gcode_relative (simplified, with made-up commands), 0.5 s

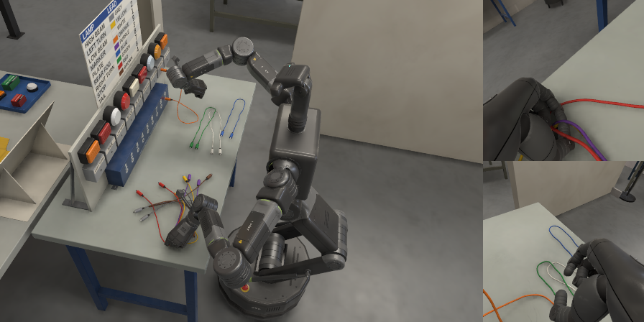R 495 -332 183, 25 -36 -90, -85 -52 -3, 11, tips 17 28 106, 17 66 108, 6 43 74, -10 40 66, -21 39 59. L 386 346 -6, 29 -12 -95, -40 -92 0, 0, tips 19 -38 104, 20 -50 105, 6 -45 62, -10 -43 56, -22 -42 51. Base. Camera 71 1073 1299, 8 -68 -73, -98 -20 8

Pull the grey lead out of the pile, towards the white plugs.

T1 G91 G1 X-33.6 Y98.2 Z-24.4 A-1.1 B-0.4 C-31.3 S11.7
T2 G91 G1 X0.2 Y0.3 Z-0.2
M100 (base) -0.1 0.0 0.0
